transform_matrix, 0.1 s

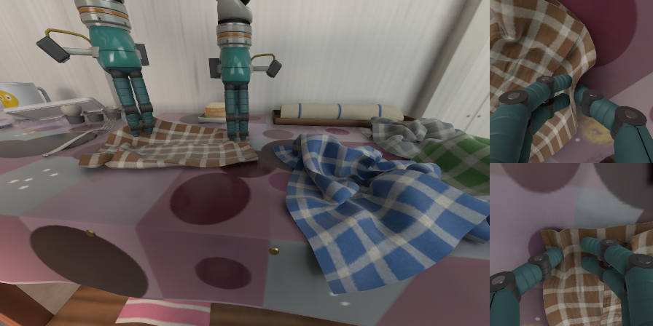R 526 61 817, 0 -1 -100, -98 -17 0, 19, tips 0 -19 145, 12 18 146, -12 18 146. L 474 243 837, 0 0 -100, 68 74 0, 0, tips 0 8 146, 12 -7 147, -12 -8 147. Base. Head 6 29. Camera 184 9 925, 87 9 -48, 10 -99 0
right matrix: 0.174 -0.985 0.003 0.526 -0.985 -0.174 -0.006 0.061 0.006 -0.002 -1.000 0.817; gripper: 0.019; thumb: 0.000 -0.019 0.145; index: 0.012 0.018 0.146; middle: -0.012 0.018 0.146
left matrix: -0.736 0.677 0.000 0.474 0.677 0.736 0.000 0.243 0.000 0.000 -1.000 0.837; gripper: 0.000; thumb: 0.000 0.008 0.146; index: 0.012 -0.007 0.147; middle: -0.012 -0.008 0.147
base: 0.000 0.000 0.000
head: 0.101 0.499

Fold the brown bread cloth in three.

right matrix: 0.174 -0.985 0.000 0.523 -0.985 -0.174 -0.007 0.060 0.007 0.001 -1.000 0.814; gripper: 0.011; thumb: 0.000 -0.014 0.145; index: 0.012 0.014 0.146; middle: -0.012 0.013 0.146
left thumb: 0.000 -0.026 0.122; index: 0.012 0.021 0.131; middle: -0.012 0.020 0.131
head: 0.102 0.499
